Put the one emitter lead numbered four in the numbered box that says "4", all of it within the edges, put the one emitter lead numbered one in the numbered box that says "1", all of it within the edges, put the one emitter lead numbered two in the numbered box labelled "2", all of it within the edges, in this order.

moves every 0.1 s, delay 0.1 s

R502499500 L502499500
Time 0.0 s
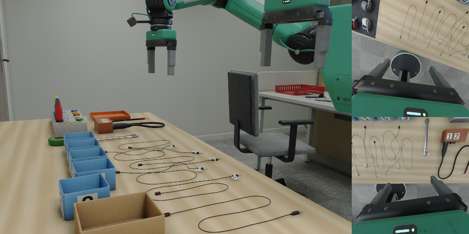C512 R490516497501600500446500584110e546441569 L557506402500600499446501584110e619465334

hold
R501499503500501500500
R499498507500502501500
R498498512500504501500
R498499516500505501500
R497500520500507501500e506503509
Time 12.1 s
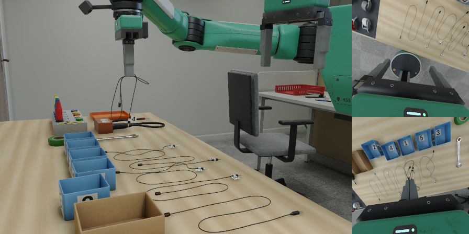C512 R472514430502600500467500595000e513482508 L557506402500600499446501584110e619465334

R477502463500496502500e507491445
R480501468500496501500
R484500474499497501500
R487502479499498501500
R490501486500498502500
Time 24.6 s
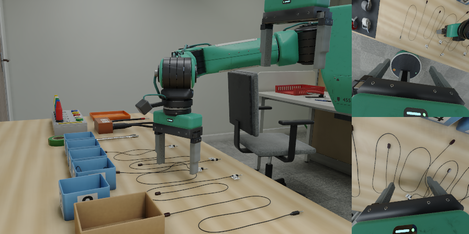C512 R504566423500600500424500564091e514507516 L557506402500600499446501584110e619465334

hold
hold
R501500501
R502501503
R502502504500499500500
R502503504
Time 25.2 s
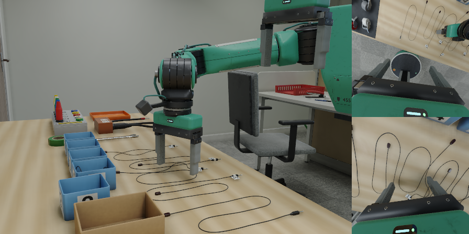C512 R504566423500600500423500564091e514507516 L557506402500600499446501584110e619465334

R502503504500499500500
R503503504
R503503503500499500500
R503503503
R502503503500499500500
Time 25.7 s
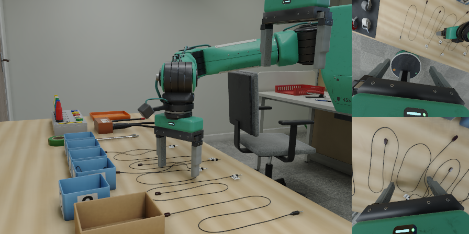C512 R505569425500600500422500563091e514508518 L557506402500600499446501584110e619465334

R502504502
R501504500
R501504500
R501504500
R501499500
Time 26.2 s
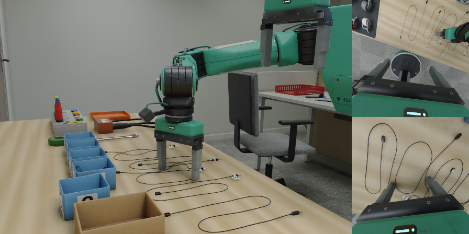C512 R505571426500600500422500562091e515509519 L557506402500600499446501584110e619465334

hold
hold
hold
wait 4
R501500500500500500460
R501500500500500500460
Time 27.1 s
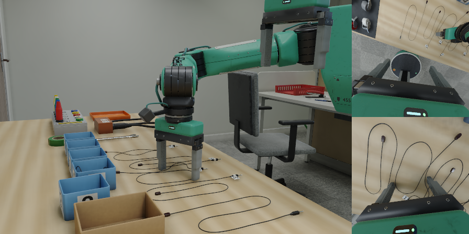C512 R505571426500600500422500562091e515509519 L557506402500600499446501584110e619465334

R502500500500500500460
R502500500500500500490
R502500499500500500490
R501500500500500500460
R501500500500500500460
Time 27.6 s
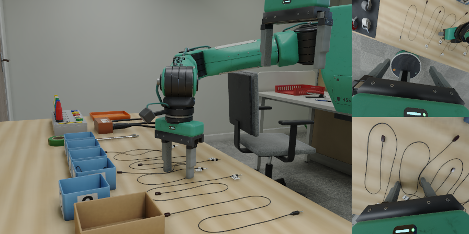C512 R505571426500600500422500563043e515509518 L557506402500600499446501584110e619465334

R502500500500500500490
R502500499500500500493
hold
hold
R502499500500500500497
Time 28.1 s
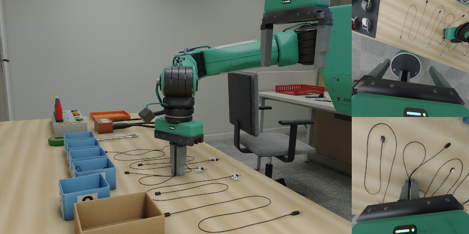C512 R505571426500600500422500563005e515509518 L557506402500600499446501584110e619465334

hold
R501500500500500500506
hold
R501499500500500500497
hold
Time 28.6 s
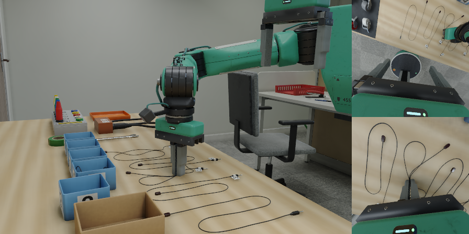C512 R505571425500600500422500563004e515509518 L557506402500600499446501584110e619465334

R501500500500500500505
hold
hold
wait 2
R501492501
R502482501
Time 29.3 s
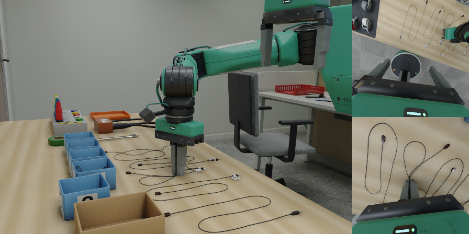C512 R505571426500600500422500563003e515509518 L557506402500600499446501584110e619465334

R503467501
R505455501
R506447501
R506445501e497474498
R505443501500503500500
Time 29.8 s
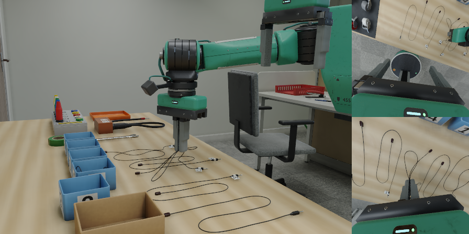C512 R507551426500600500422500563003e513500519 L557506402500600499446501584110e619465334

R505443502500507500500
R501445502500509500500
R494446501500509500500
R481452501500509500500e500474491
R468461501500509500500e501469492
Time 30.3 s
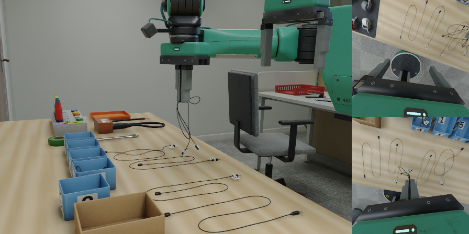C512 R505522427500600500431500572003e513487518 L557506402500600499446501584110e619465334

R457476501500509500500e501476490
R450487501500509500500e501487487
R447497501500509500500e500496482
R446501501500509501500e500497478
R448503501500508501500
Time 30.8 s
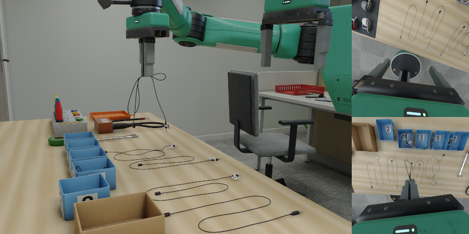C512 R481513427501600500444501583003e513479511 L557506402500600499446501584110e619465334

R453503501500508501500
R459502501500507501500
R464503501500506502500
R472502500500505502500
R479502500500504501500
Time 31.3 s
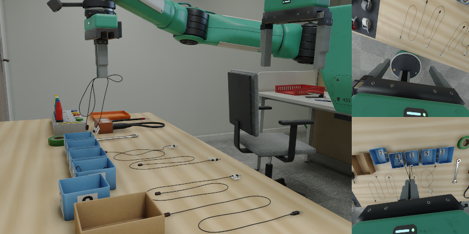C512 R458514427501600500455501589003e515478499 L557506402500600499446501584110e619465334

R486501500
R492500500501501501500
R497499500
R500499501
hold
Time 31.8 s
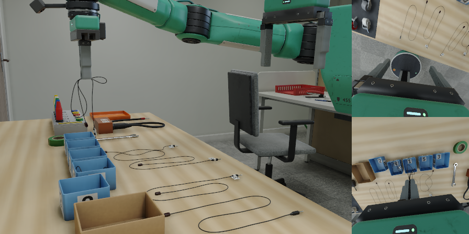C512 R452515427500600501458500591003e516477493 L557506402500600499446501584110e619465334

hold
hold
hold
hold
R503499500
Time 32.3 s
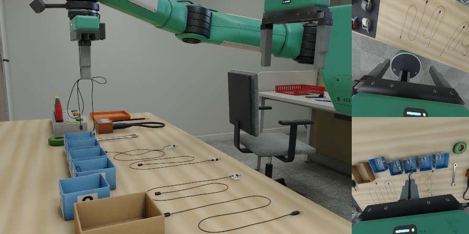C512 R452515427500600501458499591003e516478494 L557506402500600499446501584110e619465334

hold
hold
hold
hold
hold
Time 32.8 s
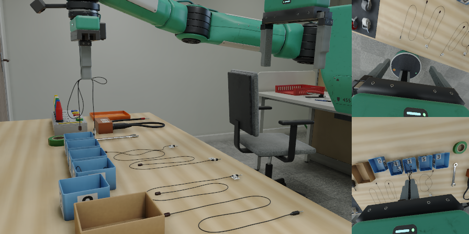C512 R452515427500600501458499591003e516478494 L557506402500600499446501584110e619465334

hold
hold
hold
hold
hold
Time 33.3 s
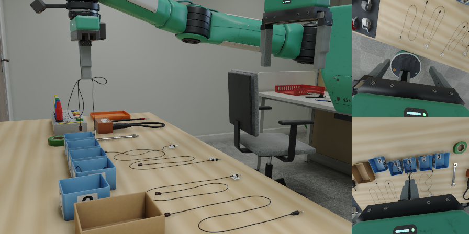C512 R452515427500600501458499591003e516478494 L557506402500600499446501584110e619465334

hold
hold
R503508501499501500500
R505517501
R507524501500501500500
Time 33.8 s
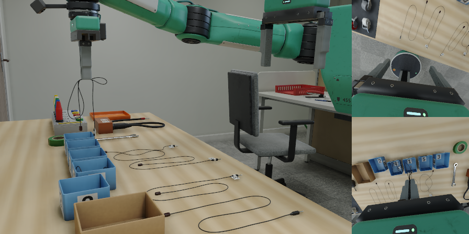C512 R452517427500600500458500591003e515480496 L557506402500600499446501584110e619465334

R508523498e498511502
R509522498e499510504
R509518498
R507514499
R504509499
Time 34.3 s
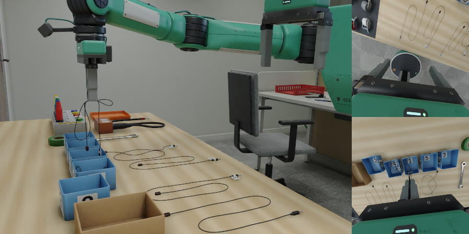C512 R456529426500600500459500591003e514485500 L557506402500600499446501584110e619465334

R503503500
hold
hold
hold
hold
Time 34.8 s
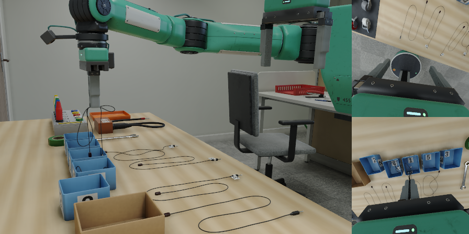C512 R456531426500600500459500591003e514486500 L557506402500600499446501584110e619465334

R502504499
R501510498
R497514502
R493514508
R491514511
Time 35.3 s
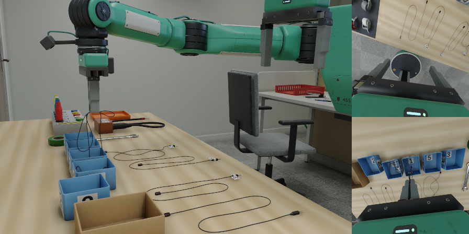C512 R455535427500600500459500591003e514489500 L557506402500600499446501584110e619465334

R491514511
R490516507
R489517503
R489516499
R490515497
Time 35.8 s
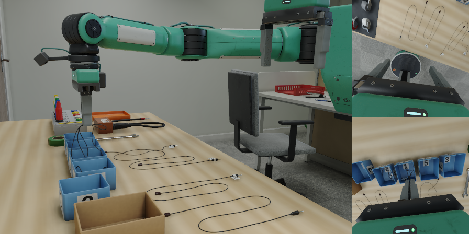C512 R449544430500600500459500591003e514493497 L557506402500600499446501584110e619465334

R494516495
R498516495
R502516495
R505517494
R507518495
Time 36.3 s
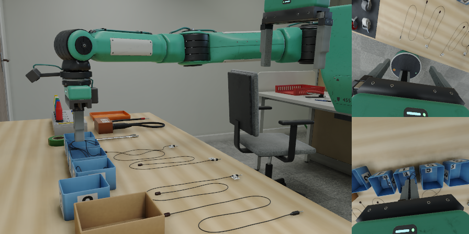C512 R446553428500600500459500591003e515497491 L557506402500600499446501584110e619465334

R508518496e501506495
R509517499e500507500
R510515501
R510515502
R507513503
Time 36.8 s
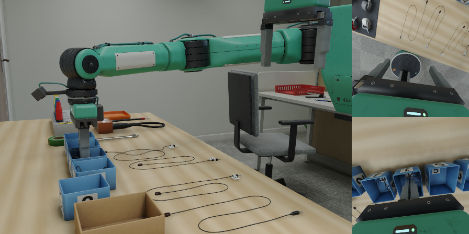C512 R450563426500600500459500591003e515501495 L557506402500600499446501584110e619465334

R505510502
R503506500
R502502500
hold
hold
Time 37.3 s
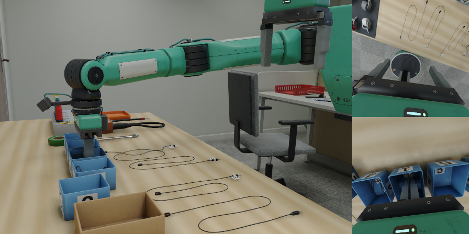C512 R452567427500600500459500591003e515503496 L557506402500600499446501584110e619465334

hold
hold
hold
hold
R501498500500500500509
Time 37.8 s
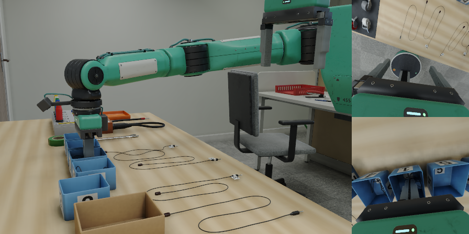C512 R452567427500600500459500591003e515503496 L557506402500600499446501584110e619465334

hold
hold
hold
R502498500
R502495500
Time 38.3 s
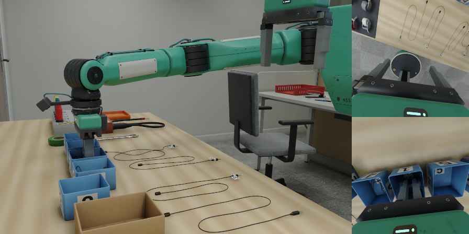C512 R451567427500600500459500591012e515503495 L557506402500600499446501584110e619465334

R502490501
R502482501
R502475501
R502468501
R501463501
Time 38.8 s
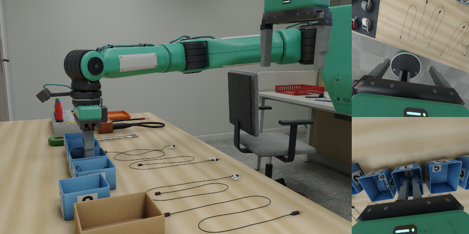C512 R452559427500600500459500591012e514499497 L557506402500600499446501584110e619465334

R501459501e499478495
R502458501
R502459501
R502465501
R502474500
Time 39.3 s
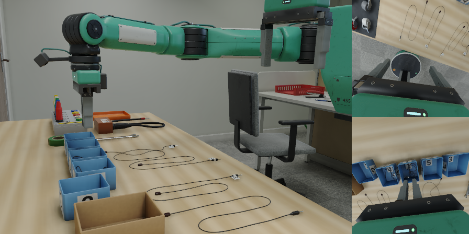C512 R452539427500600500459500591012e514489498 L557506402500600499446501584110e619465334

R502483500
hold
R501497501
hold
hold
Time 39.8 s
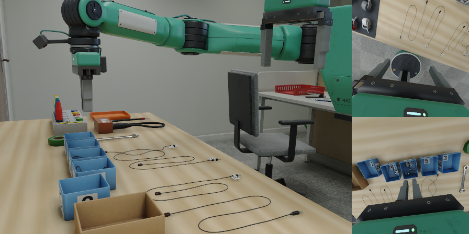C512 R452533428500600500459500591012e514487497 L557506402500600499446501584110e619465334

hold
hold
hold
hold
hold
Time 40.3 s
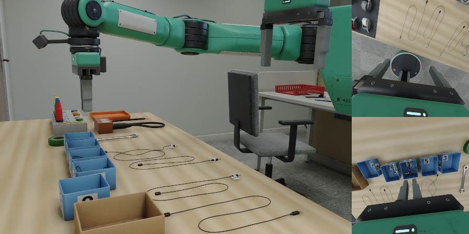C512 R452533428500600500459500591012e514487497 L557506402500600499446501584110e619465334

hold
hold
hold
hold
hold
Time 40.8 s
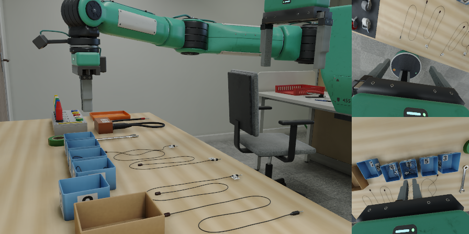C512 R452533428500600500459500591012e514487497 L557506402500600499446501584110e619465334

hold
hold
hold
hold
hold
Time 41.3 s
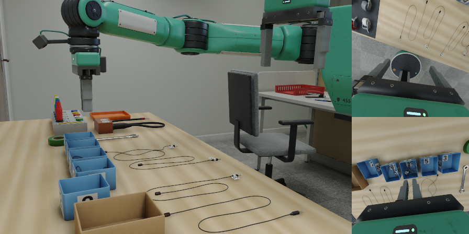C512 R452533428500600500459500591012e514487497 L557506402500600499446501584110e619465334

hold
hold
hold
R506501505500499500540
R511505510500498500540
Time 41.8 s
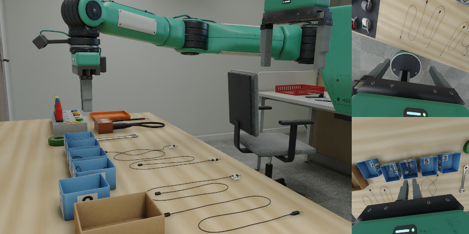C512 R452533428500600500459500591012e514487499 L557506402500600499446501584110e619465334

R518510520500497500540
R525513527500496500540
R529515532500495500540e499508549
R531517533500495500525
R531518534500495499500
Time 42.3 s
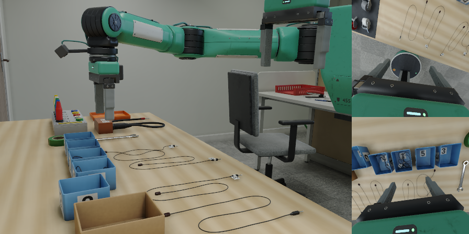C512 R462540440499600500452499588098e513491522 L557506402500600499446501584110e619465334

R531519533500494499500
R530521532500494499500
R529523531500495500500
R526527529500495499500
R523528524500496499500
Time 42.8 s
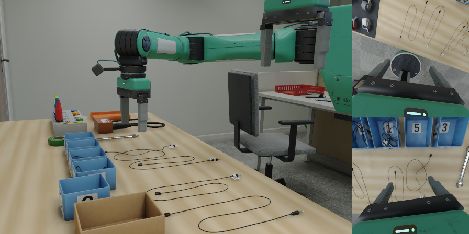C512 R477552457499600500444500583098e518497544 L557506402500600499446501584110e619465334

R517528518e507507518
R512526512500499500500
R506518505
R503511502
R502504500
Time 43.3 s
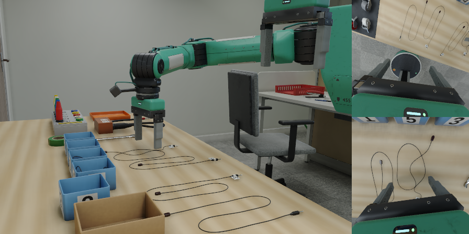C512 R483565464500600500442500581098e520501550 L557506402500600499446501584110e619465334

hold
R501499500
R501499500
hold
hold
hold
R501498499
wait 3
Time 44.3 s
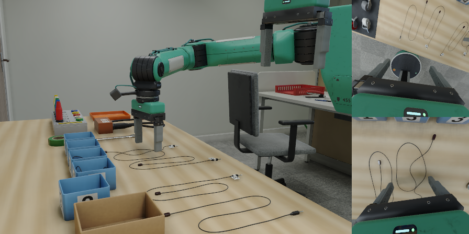C512 R483566464500600500442500581098e520501550 L557506402500600499446501584110e619465334

R502500500
R502502501
R503503502
R503504502
R503504502
R503504502
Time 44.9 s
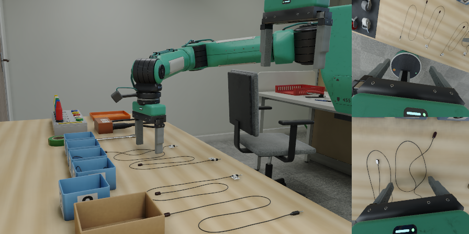C512 R484568465500600500442500581098e521502551 L557506402500600499446501584110e619465334

R503504502
R502504501
R501504500
R501504499
R501504499
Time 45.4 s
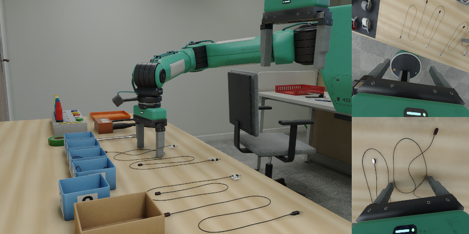C512 R484571466500600500442500581098e521503551 L557506402500600499446501584110e619465334

R501504500
R501499500
hold
hold
hold
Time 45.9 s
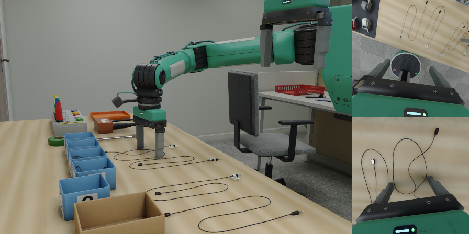C512 R484571466500600500442500581097e521503551 L557506402500600499446501584110e619465334

hold
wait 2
R502500500501500500460
R502500500501500500460
R502499499500500500460
R501499500500500500490
